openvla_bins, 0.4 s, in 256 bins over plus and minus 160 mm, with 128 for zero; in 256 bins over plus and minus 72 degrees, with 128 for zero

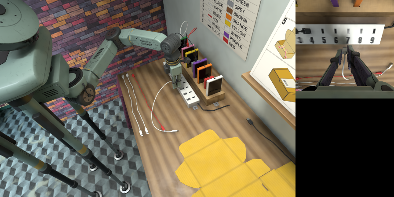R 150 -80 976, 21 63 75, 28 70 -66, 14. Base. Camera 798, -20 -63 -75

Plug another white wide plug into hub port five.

122 120 118 128 129 129 11 128 128 128
